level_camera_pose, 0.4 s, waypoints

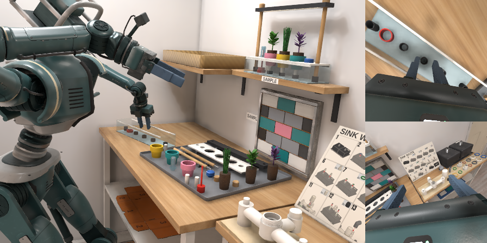R -4 93 816, 91 40 -1, -1 0 -100, 110. L -170 449 1711, 15 94 30, 90 0 -43, 33. Base. Camera 517, 1 24 97, 100 -5 0
R499523454591540499499500400110 L458612678515594530590500457033 B500500500

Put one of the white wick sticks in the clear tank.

L466604662510597521592499460032
